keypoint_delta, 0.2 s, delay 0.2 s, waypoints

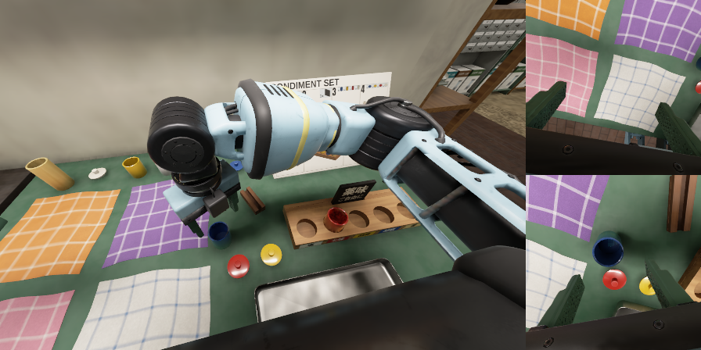R -96 335 179, 0 100 0, 74 -1 67, 76. L -371 185 78, 0 100 -1, 98 0 21, 110. Base. Head -12 48. Camera 465, 0 74 67, 100 0 0

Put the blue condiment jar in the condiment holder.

R491513499499500499497501501 L500501500501499501501500501 B500501500 E500500
